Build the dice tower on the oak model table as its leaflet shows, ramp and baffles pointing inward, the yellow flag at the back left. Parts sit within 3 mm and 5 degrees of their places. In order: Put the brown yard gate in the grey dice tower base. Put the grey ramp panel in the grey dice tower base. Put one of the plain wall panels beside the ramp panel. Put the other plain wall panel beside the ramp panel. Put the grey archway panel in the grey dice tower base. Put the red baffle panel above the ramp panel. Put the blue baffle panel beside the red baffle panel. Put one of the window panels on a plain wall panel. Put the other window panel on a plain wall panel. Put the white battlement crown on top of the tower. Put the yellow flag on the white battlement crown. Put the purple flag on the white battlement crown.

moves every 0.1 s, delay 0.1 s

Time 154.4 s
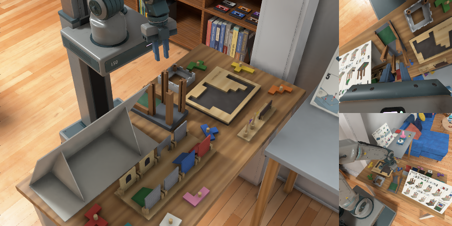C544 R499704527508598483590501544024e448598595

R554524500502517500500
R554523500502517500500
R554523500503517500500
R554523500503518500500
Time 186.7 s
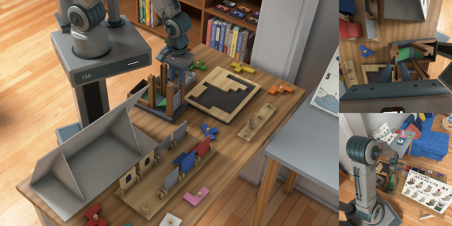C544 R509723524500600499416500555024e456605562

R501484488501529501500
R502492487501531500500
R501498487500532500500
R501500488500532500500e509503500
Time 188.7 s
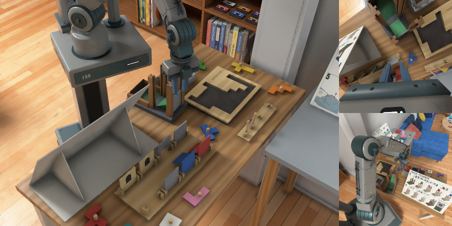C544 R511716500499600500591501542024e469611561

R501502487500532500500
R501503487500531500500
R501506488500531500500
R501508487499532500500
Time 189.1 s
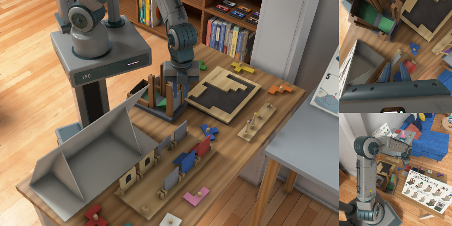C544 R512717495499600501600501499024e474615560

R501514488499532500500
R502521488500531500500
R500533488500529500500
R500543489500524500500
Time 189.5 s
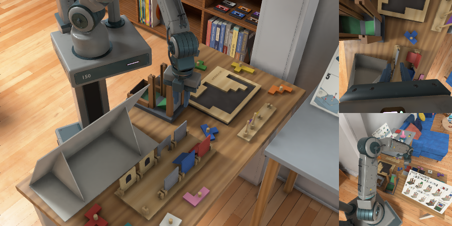C544 R512723490499600500590501457024e480620558

R500543494499515499500
R500534497499507499500e515517492
R499519500
R500507500
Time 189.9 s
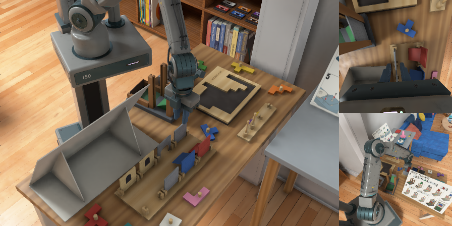C544 R512738487500600500577500436024e487628554

R500501500500500500500
R500499500
hold
hold
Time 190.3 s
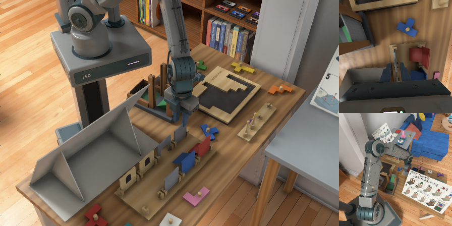C544 R512740487500600500577500436024e489629553

hold
hold
hold
R500507500
R499514501
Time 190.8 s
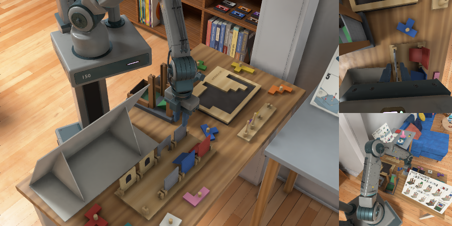C544 R512740487500600500577500436024e489629554

R499516501
R500512500
hold
R500503500
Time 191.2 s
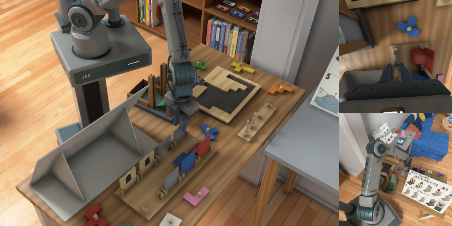C544 R512746487500600500577500436024e490632552

hold
hold
R500500500500500500476
hold
hold
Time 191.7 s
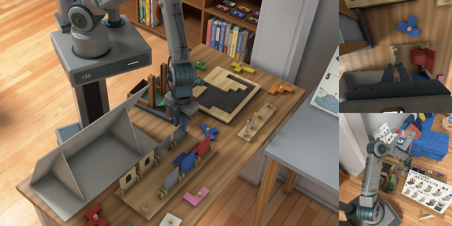C544 R512746487500600500577500436004e490632552

hold
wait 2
R500485500
R500470500
R500454501500499499500
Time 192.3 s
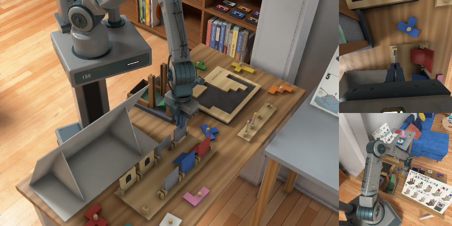C544 R512743487500600500577500436004e490631552

R499448502500498500500
R498443505500496500500
R496442509500494501500
R493444515500490501500
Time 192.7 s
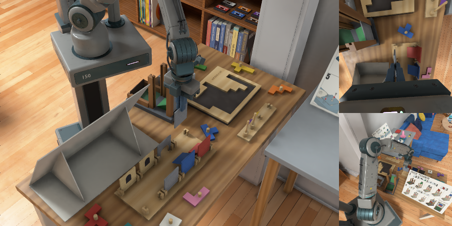C544 R512722489500600500579500439004e482622558

R491449521500485501500
R489461526500481500500
R488473528500480500500e470480520
R488486528500480501500
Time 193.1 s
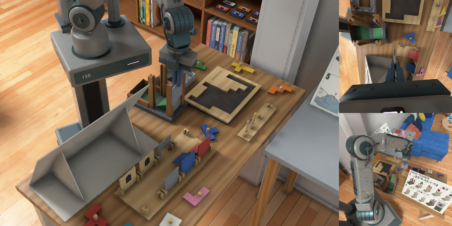C544 R508703497500600499590499457004e470610567

R489493528500479501500
R489497527499479501500
R490498527499479500500
R492499526499480500500
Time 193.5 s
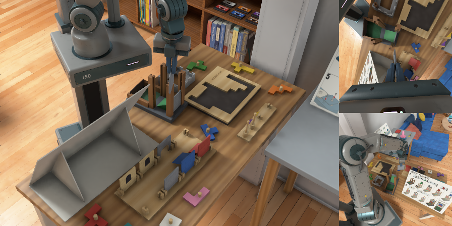C544 R503700508500600498599500485004e459604573

R493499525500480500500
R495499524500479500500
R496499523500479500500
R497499521499479500500
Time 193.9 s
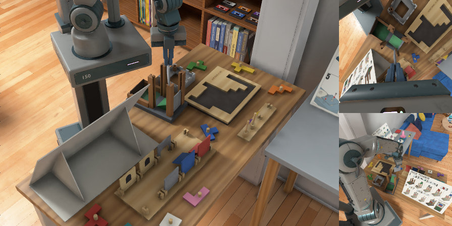C544 R501700518501600497599500514004e448600576

R499498520499480500500
R500498519499480500500
R502499518500480500500
R503499517500479500500
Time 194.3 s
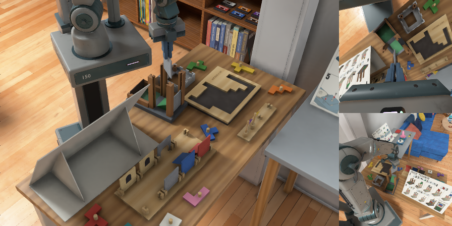C544 R500699526502600496591500541004e441599578

R504499516500479500500
R504498516499479499500
R505499516499480499500
R505499516500480499500
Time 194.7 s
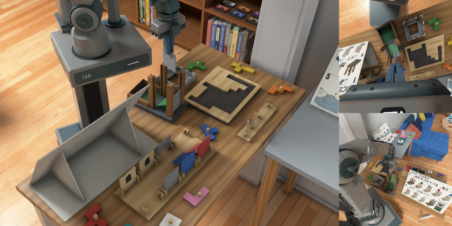C544 R502699532504600496575500566004e437598578

R505501515500480500500
R504505512500483500500
R503509508500488500500
R502507504500494499500
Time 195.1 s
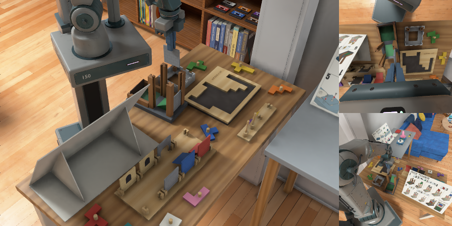C544 R504700538505600497556500583004e435598579

R501503502
hold
hold
hold
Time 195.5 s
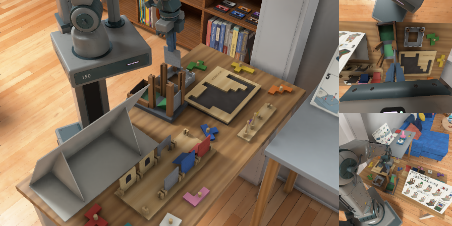C544 R504701539506600497554499584004e436598579

hold
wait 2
R500503500499500501500
R501505500498500501500
R502506500
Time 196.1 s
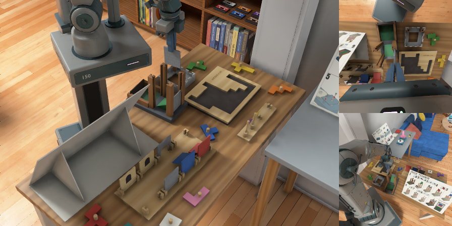C544 R504702539505600496554500584004e436598579

R501505500
R499505500
R498504500
R499504500
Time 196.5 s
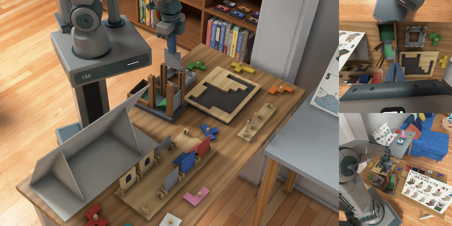C544 R505704539505600495554501584004e438598579

R499504500
R500505500501500502500
R501505499502500503500
R501504499502500503500
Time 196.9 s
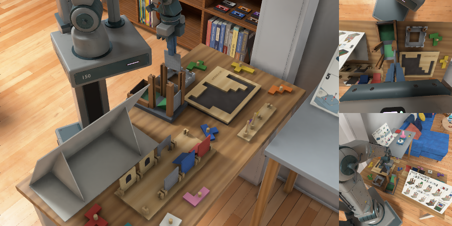C544 R505706539505600496554501584004e439598579

hold
hold
hold
hold
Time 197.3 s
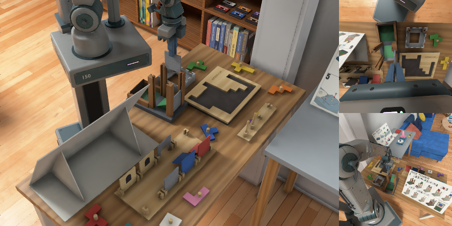C544 R505707538503600497554501584004e442599579

R501504500501500502500
R501510499502500503500
R501521499502500503500
R500530499e527507501
R500539499
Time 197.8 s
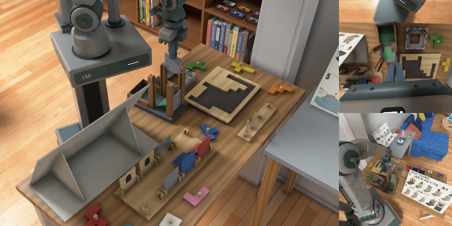C544 R505711538500600499554501584004e447600578

R500544500
R500547500
R500546499
R499541499
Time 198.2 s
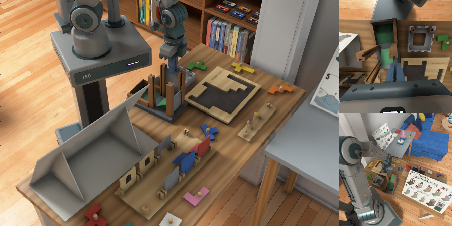C544 R506727538499600500554501584004e460604577

R499533499499500500500
R499523499
R499515500
R499507499
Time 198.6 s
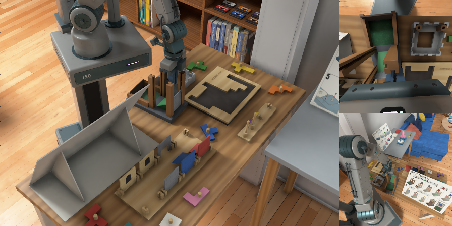C544 R506741538499600499554501584004e471610574

hold
hold
R499500499500500500520
hold
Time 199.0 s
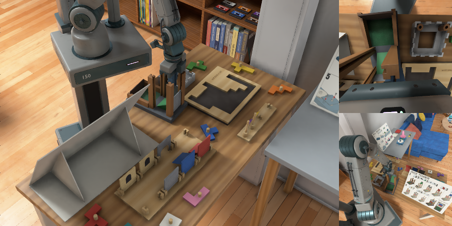C544 R505743538500600499554501584004e472611573

hold
hold
hold
hold
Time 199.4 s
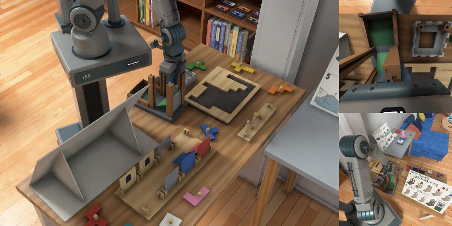C544 R505743538500600499554501584024e472611572

R500490500
R501479500
R501468501
R500462501
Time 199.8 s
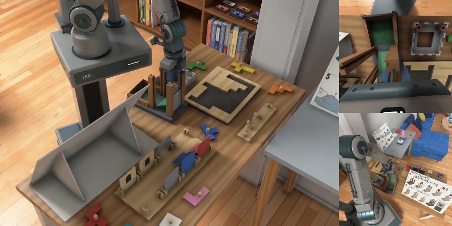C544 R505738538500600499554501584024e469609574

R500457500
R500454498500501500500
R501453490500504500500
R504455480500508501500
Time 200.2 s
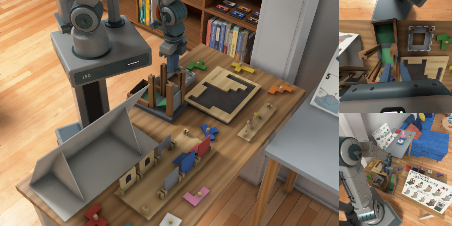C544 R505721538500600499555501584024e456603578

R507472465500514501500e505502497
R509492455500518500500e526510492
R510508450500520500500
R509512448500521500500
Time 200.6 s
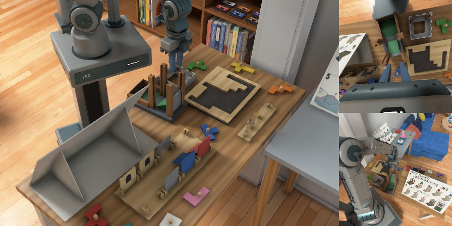C544 R508711523499600499570501571024e456603577

R509513449500521500500
R509512450500520500500
R508512451500520500500
R506512451499520499500
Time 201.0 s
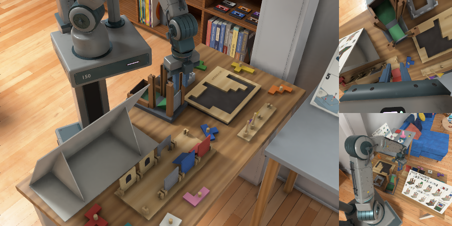C544 R512716503499600500587501549024e471611568

R504513453499520499500
R503512454499520499500
R501512456500521500500
R500512457499521500500e518527474
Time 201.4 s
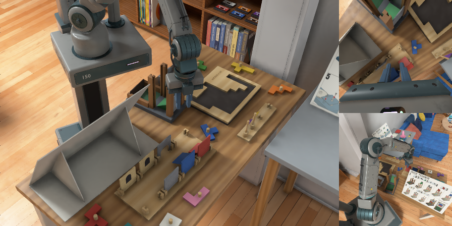C544 R514721485499600500597501522024e480621557

R498513459499520500500e516527474
R497512460499520499500e512527474
R495512461500520499500
R493512462500520499500
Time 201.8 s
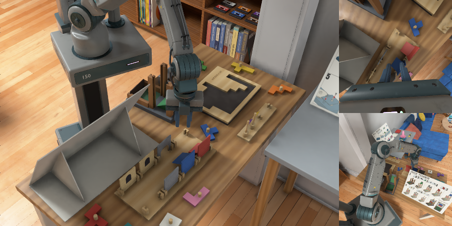C544 R513726468499600500600501493024e486631546

R492512464499520500500
R491512464499521500500
R490512465500521500500
R490513465500520499500
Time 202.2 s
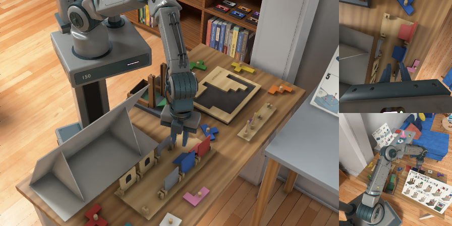C544 R510731454499600500594501466024e488642535

R490513466499520499500
R491513467499519499500
R492515474500515500500
R494517482500510500500
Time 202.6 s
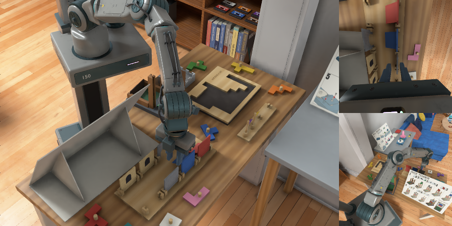C544 R506736440499600500581501442024e486653523

R497512491500505500500
hold
hold
hold
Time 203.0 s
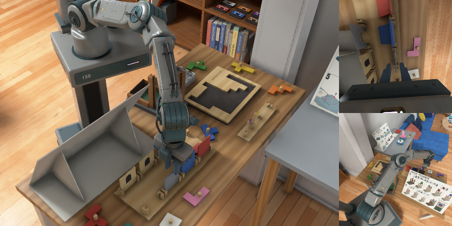C544 R505741437499600501577501436024e484659519

hold
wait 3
R499506500499501499500
R499513500
R499515500
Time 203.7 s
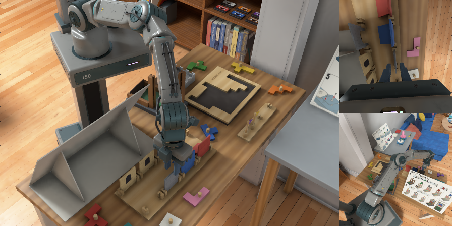C544 R505742437500600500577500436024e485659519

R500512499
R499507500
hold
R500500500
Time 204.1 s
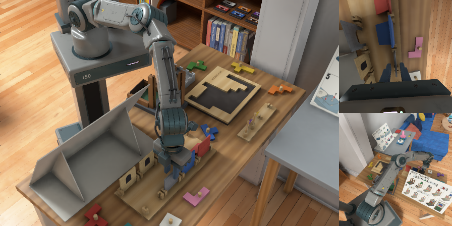C544 R504746437500600500577500436024e485661518

hold
hold
R500500500500500500476
hold
hold
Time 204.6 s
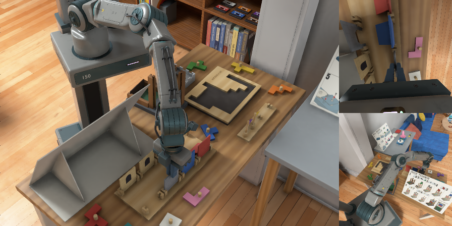C544 R505746436500600500577500436004e485661518

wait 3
R500486500
R500470501
R500453503500498500500e498479510
R501448508500495500500
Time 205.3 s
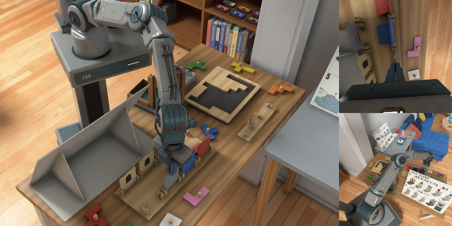C544 R505741436500600499577499436004e484658519

R503449516500489501500
R503454523500483501500
R504464528500480501500
R504473528499479501500
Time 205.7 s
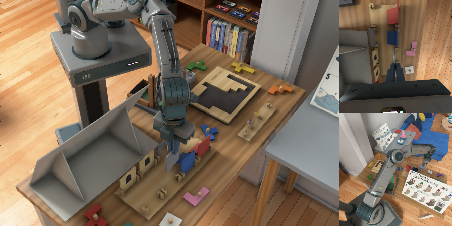C544 R506721442500600499585499447004e484646526

R505482529499479501500
R505486529499479501500
R504488530500479501500
R502489530500479500500
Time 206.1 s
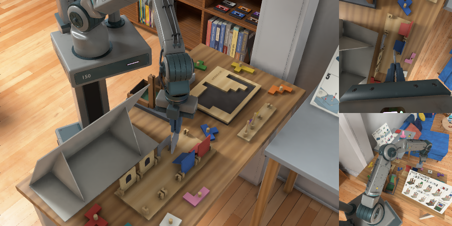C544 R507713454500600497597500474004e483634537

R500489532500479500500
R498489533499479500500
R498489535499479501500e488475529
R496489536499479501500e486476529
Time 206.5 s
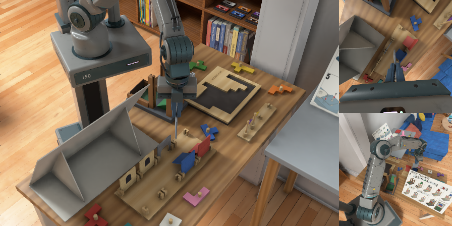C544 R508708466501600496600499503004e479624547

R494489538500479500500e481475528
R492489539500479500500
R490489541500479500500
R489489542499479500500
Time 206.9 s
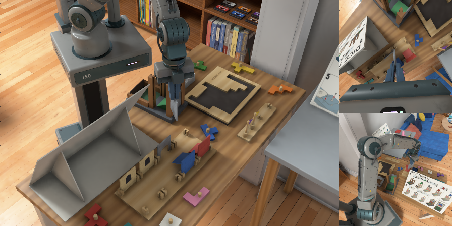C544 R506704481502600495595500532004e471613559

R487489544499479500500
R485489544500479500500
R485489545500479500500
R485490545500479500500
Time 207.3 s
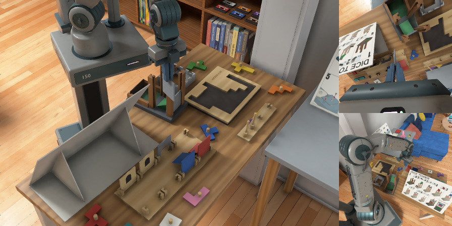C544 R501700498504600495581500559004e456604569

R485492545500479500500
R485496543500480500500
R489508532500485500500
R494518519500491500500
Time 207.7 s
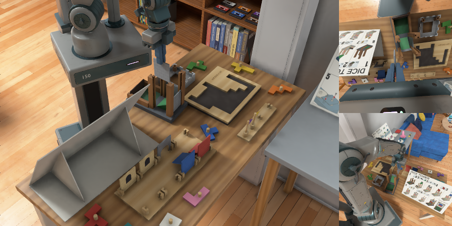C544 R495696516506600495561500579004e437598576

R498517508
hold
hold
hold
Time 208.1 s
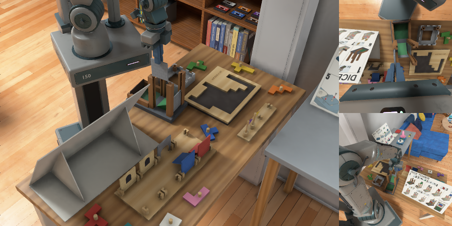C544 R493702521506600496554500584004e435598577

hold
hold
hold
hold
R501501499501499499500
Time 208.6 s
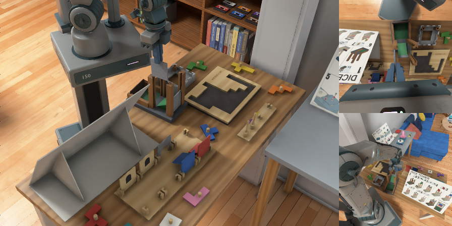C544 R493701521506600496554500584004e435598577

R501503499
R501503499
R500503500
R500503500
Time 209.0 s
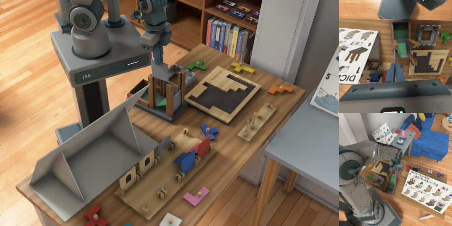C544 R493702521507600497554499584004e436598576

R500505500
R500505501
R499505501
R499504501
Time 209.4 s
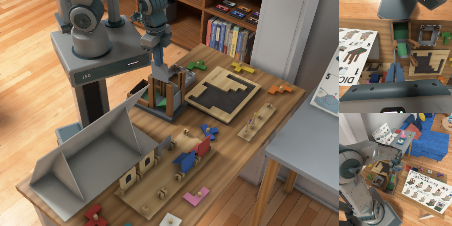C544 R493704521507600497554499584004e437598576

R499504500
R501504499502500502500
R502505499503500503500
R502504499502500503500
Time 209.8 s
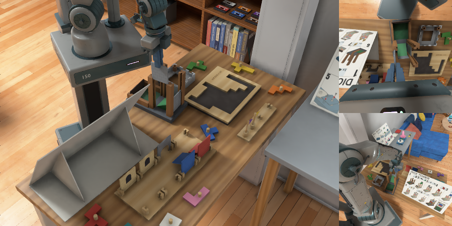C544 R493706521506600498554499584004e439598576

hold
R499499500
hold
hold
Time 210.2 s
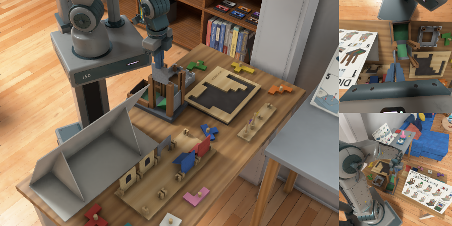C544 R494707521504600499554499584004e442599575

R501504499501500502500
R502509499502500503500
R502520499
R500529499e526508496
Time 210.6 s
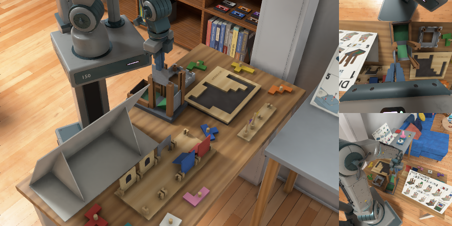C544 R494709521501600501554499584004e445599575

R499539500
R500545500
R500548499
R500547499500500500500
